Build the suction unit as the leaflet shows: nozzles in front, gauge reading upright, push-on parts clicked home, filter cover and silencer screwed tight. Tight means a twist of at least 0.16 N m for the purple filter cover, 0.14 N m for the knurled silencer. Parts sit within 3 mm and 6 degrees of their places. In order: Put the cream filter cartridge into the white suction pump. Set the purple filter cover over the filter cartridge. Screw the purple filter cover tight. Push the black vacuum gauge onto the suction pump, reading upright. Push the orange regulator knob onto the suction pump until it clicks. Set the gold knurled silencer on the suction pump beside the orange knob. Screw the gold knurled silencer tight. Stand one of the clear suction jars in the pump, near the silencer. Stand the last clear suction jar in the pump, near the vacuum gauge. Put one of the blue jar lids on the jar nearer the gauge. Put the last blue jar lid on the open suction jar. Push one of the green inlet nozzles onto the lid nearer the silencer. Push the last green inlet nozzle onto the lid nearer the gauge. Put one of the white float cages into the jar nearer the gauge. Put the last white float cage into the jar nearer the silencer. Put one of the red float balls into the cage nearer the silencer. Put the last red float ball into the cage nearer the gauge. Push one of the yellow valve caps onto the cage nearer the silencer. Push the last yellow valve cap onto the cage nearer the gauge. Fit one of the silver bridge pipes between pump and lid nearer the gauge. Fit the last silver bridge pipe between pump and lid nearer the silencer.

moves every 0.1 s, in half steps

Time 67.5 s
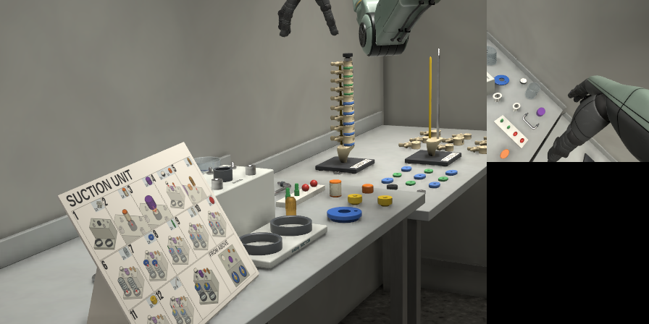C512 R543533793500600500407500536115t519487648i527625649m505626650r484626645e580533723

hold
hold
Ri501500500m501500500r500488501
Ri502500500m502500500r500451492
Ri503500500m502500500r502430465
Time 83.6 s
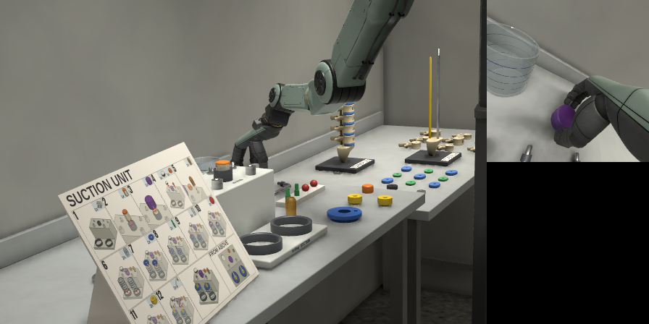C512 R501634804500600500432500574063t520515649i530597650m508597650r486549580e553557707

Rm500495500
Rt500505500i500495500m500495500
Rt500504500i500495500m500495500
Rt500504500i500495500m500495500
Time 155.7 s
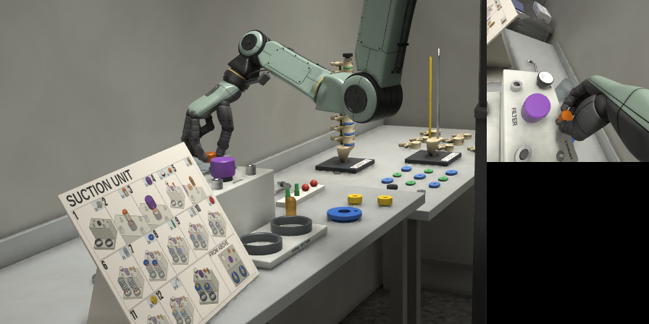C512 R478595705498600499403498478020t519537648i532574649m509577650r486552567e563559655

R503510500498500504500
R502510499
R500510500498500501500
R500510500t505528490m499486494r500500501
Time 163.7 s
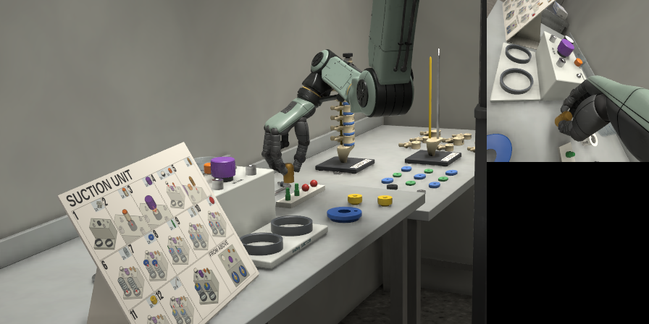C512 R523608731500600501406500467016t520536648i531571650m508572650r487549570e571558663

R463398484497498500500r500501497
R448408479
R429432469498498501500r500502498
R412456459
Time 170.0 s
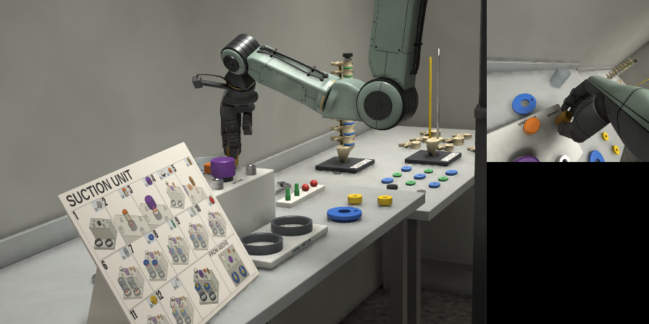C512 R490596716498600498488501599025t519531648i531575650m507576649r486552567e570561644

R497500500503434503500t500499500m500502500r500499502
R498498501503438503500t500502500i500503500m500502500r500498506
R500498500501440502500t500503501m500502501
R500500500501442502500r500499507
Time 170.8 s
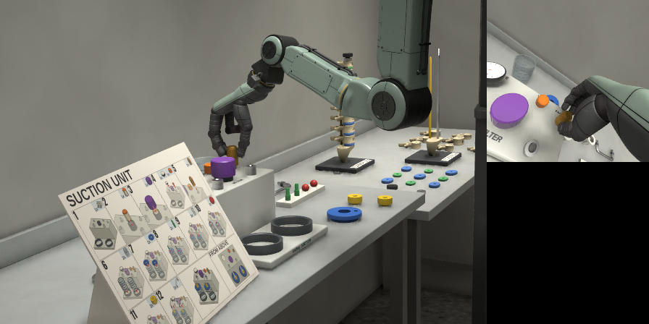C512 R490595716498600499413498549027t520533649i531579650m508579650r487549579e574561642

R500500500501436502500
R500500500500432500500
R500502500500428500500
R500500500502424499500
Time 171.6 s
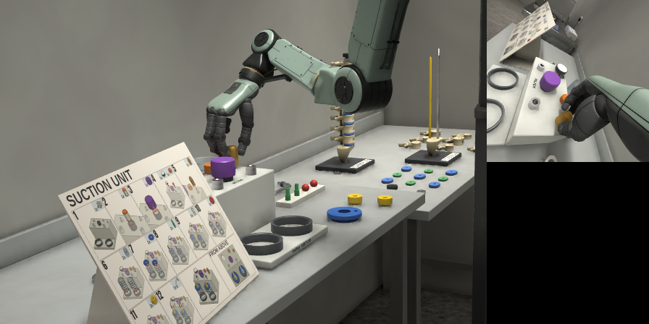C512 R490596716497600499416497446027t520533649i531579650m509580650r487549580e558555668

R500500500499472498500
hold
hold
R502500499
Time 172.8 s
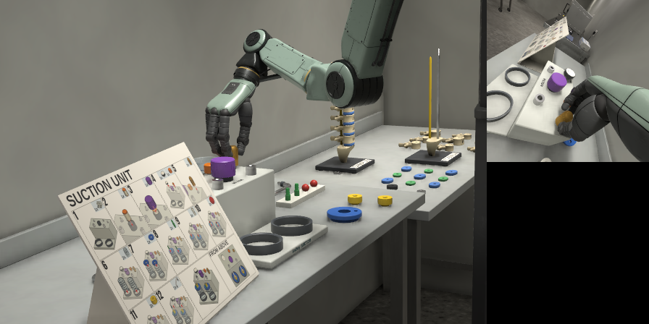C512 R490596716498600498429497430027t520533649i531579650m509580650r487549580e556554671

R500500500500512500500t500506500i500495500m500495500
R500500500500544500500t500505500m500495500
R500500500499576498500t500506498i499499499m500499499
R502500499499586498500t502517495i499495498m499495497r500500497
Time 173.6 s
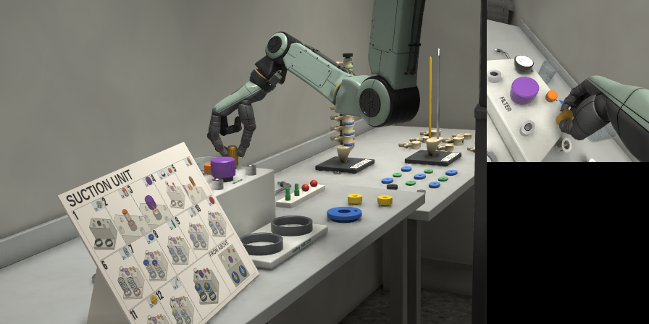C512 R491596716498600498402499522016t519539648i531574649m507574648r487549575e570560649

R496498501500566500500t505531488i497485495m500487495r500500497
R496498501502564499500t505530488r500501497
R497498503500562500500t505529489i497486496m500489496r500501497
R497498503500560500500t504526490i498488496m500490496r500501497
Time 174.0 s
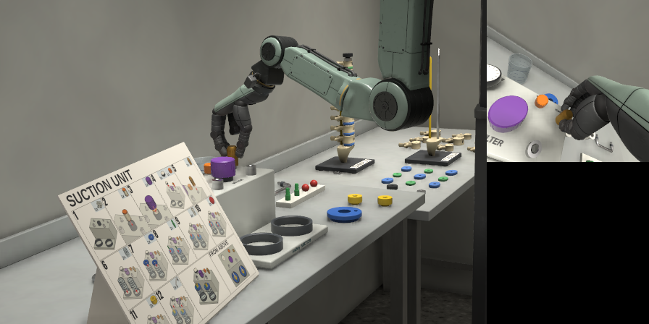C512 R491596716498600498424500565016t519539648i531574649m508573648r487550571e575561641

R497498503500558500500t503523492i498490496m500493497r500501497
R497498503500558500500t502519494i498492497m500494498
R498498504500560500500t502517495m500495499r500501498
R498498504500562500500m500496499r500501499
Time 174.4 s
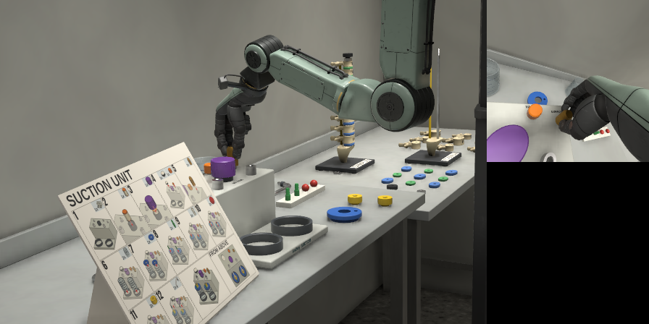C512 R491596716497600499460500591017t519538649i530574649m508573649r487551568e575561640

R498500504499564498500t502517495i499493498
R498500504499568498500t502517495
R500500506499570498500
R501500504497574497500
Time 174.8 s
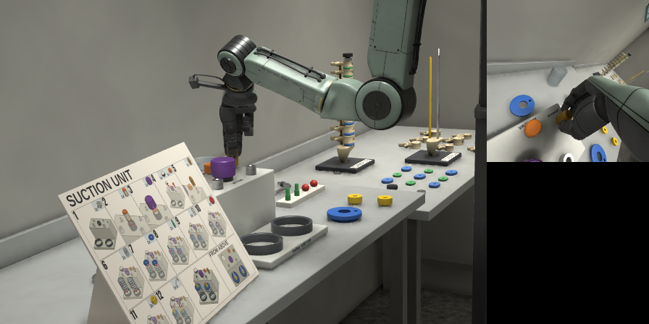C512 R491596716497600499503501600017t519537649i531574649m508573649r487551568e568560644

R501500504497582497500t502517495m500497499
R501500504497582497500
R502498506499554498500t502516495i499494498
hold
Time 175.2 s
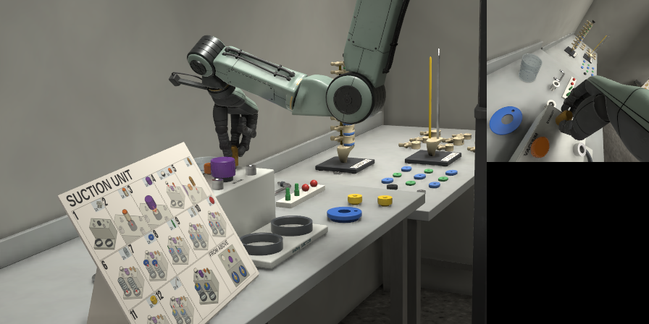C512 R490596716497600499554502584017t519537649i531573649m508572649r487551568e554558650

R504498505499504498500
Rt503519494
R501500502500500500500t502520494m500497499
hold
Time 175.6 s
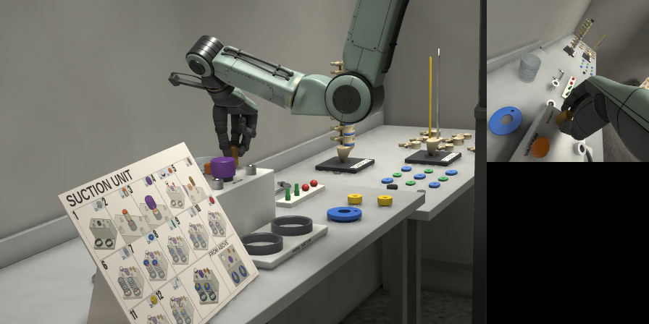C512 R490596716497600499555502584017t519537649i531573649m508572649r487551568e554558651

Ri499494498
hold
Rt502517495
R503500503500498500500t501508498i499497499m500499499
R504500505500496500500t500499500i500501500m500501500
R502498506500486500500
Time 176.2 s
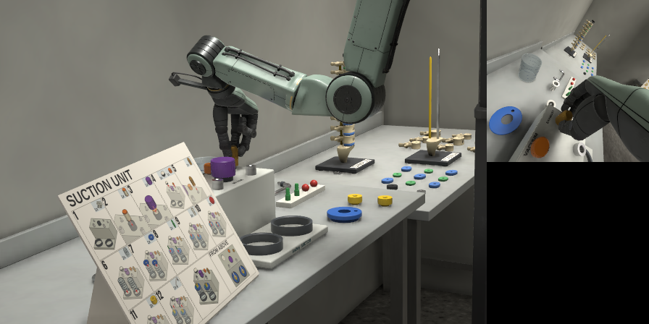C512 R491596716497600499553502585019t519535649i531574649m508573648r487551568e554558651

R501498504500474500500i500501500
R501500502502452499500t500501499i500502500m500501500
R503500500503430500500t500500499i500503500m500503500
R503500500501422502500t500499499m500503500
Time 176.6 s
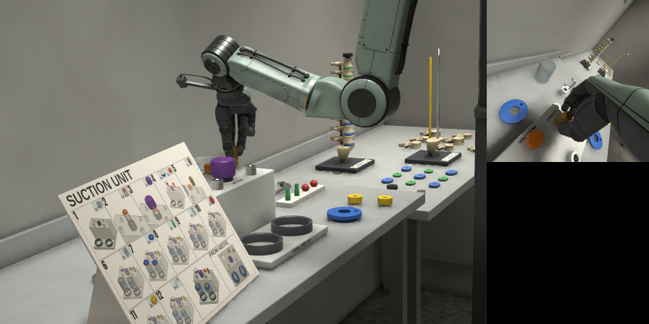C512 R490596717498600499528502596022t519533649i531575649m508574648r487551568e563560647

R503500500501426502500i500501500
R500500500503430503500i500499500
R497500500503432503500
R499500498503436500500i500501501m500502501r500498505
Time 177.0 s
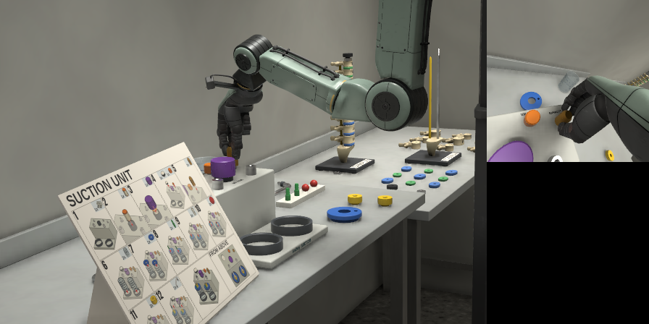C512 R491596717498600498467501594025t519533648i531576649m508577649r487551568e573561642

R500498500503440500500t500500501i500502501r500497508
R500498500503442503500i500502501m500502501r500497508
R500500500501442504500r500499506
R500502500501442502500i500501500r500500504
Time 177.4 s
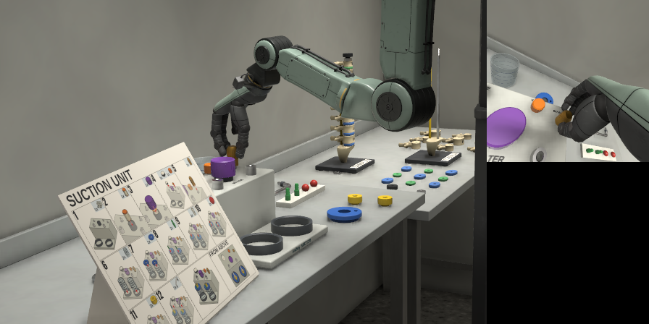C512 R490596716498600499433499574027t519532649i531578650m508579650r487548576e575561640

R500500500501442502500
R500498500500440500500r500500502
R500500500500438500500
R500500500501436502500
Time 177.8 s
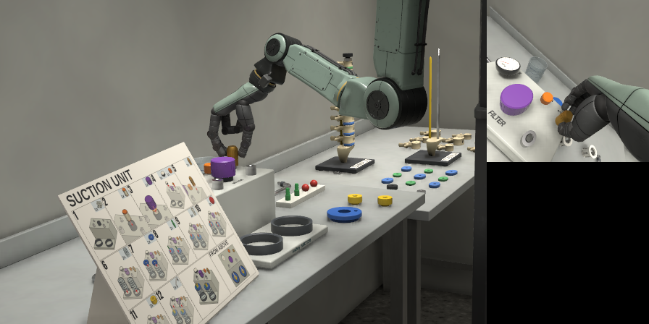C512 R490596716498600499407498536027t519532649i531579650m508579650r487548579e572561645

R500502500501432502500
R500500500502426499500m500501500
R501500502502422499500
R500500500500416500500
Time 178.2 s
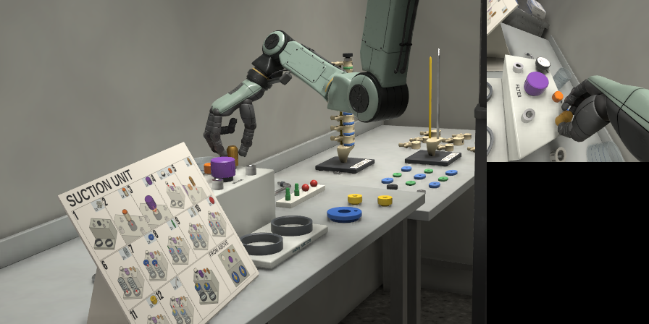C512 R490596716497600500402497483028t519532649i531579650m508579650r487548580e565558658

R502500499500410500500
R503500500502422499500
R500500500500458497500
R499500498499488498500
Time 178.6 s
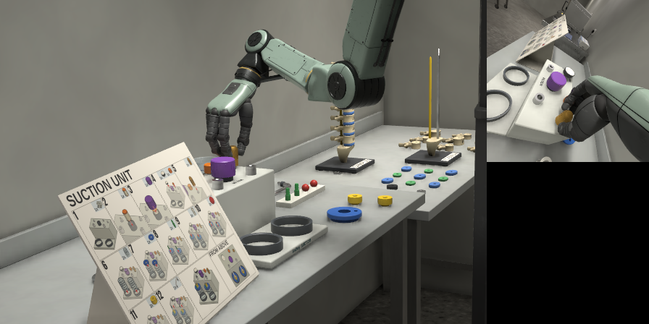C512 R490596716497600499429497430028t519532649i531579650m508580650r487548580e556554670

hold
hold
hold
R500500500499504498500t500502500i500499500m500499500
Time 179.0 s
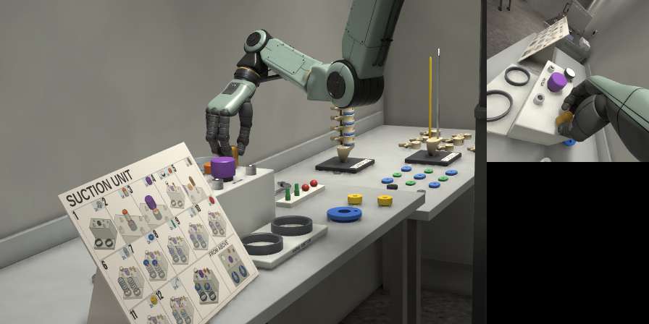C512 R490596716497600499429497430028t519532649i531579650m508580650r487548580e556554671

R500500500499512498500t500506500i500496500m500496500
R500500500500544500500i500495500m500495500
R500500500499576498500t500502499i500498500m500498500
R502500499499588498500t501512496i499496498m500497498r500500498
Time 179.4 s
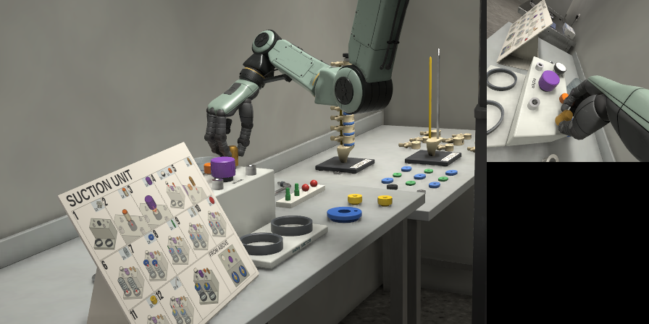C512 R490596716498600498410498456021t519536649i531575650m508576650r487548580e561557664

R502500499500586500500t503521493i498492497m500493496r500500496
R499500498500580500500t504528490i498488496m500489495
R497498500500574500500t506536485i497483494m499484493r500500496
R498498501500568500500t506537484i497482494m499484493r500500497
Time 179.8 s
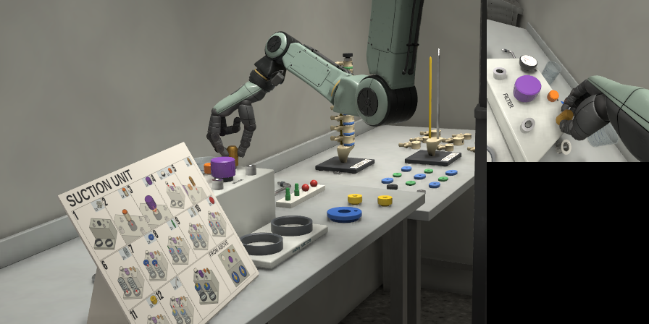C512 R491596716499600498401499516016t518539648i530574649m508574648r487548576e570560649

R497498503501566502500r500500497
R497498503501564502500t505534486i498483494m500486494r500501497
R498498504500562500500t505531488i498486495m500488495r500501497
R498498504500558500500t504526491i498488496m500490496r500501497
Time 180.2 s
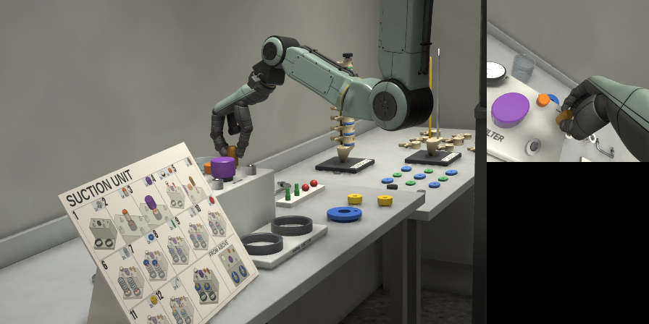C512 R491596716498600498420499560016t518539648i531574649m508574649r487549571e575561641

R498498504500558500500t503521493i498491497m499493497r500501497
R498498504500560500500t503518495i499492498
R498500504499560498500t503516495i499493498m500495498r500501498
R500500506499560498500r500502499
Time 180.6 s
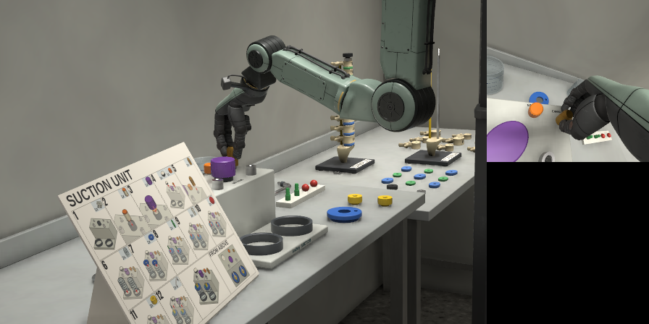C512 R491596716497600499450500586017t519538648i531574650m507574648r487550569e575561640

R500500506499562498500t502515496m500496499
R501500504499568498500
R501500504499572498500t502517495
R501500504497574497500
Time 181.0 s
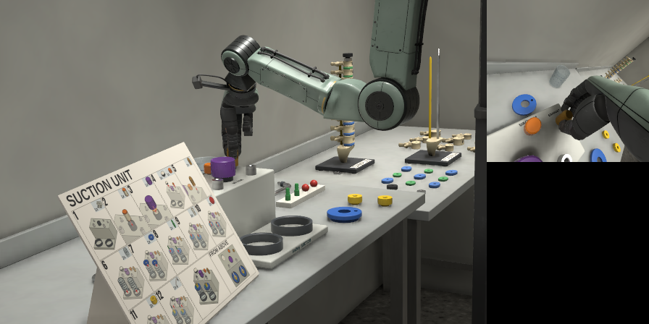C512 R490596716496600499504501600017t519537649i531574649m508573649r487552568e568560644

R502500506497580497500
R504500505497582497500t502515495i499495498m500497499
R504500505497554497500
R504500505497520497500t502515496m500498499
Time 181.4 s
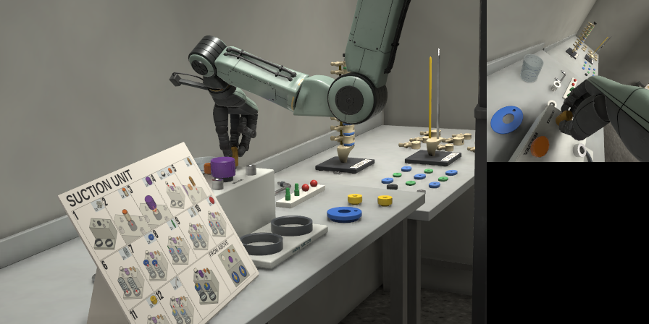C512 R490596716497600499553502584017t518537648i531573649m507573649r487552568e554558650

Rt503520494i499494498m500497498
Rt504525492i499492498m500494498
R501500502500500500500t504526491
Ri498491497
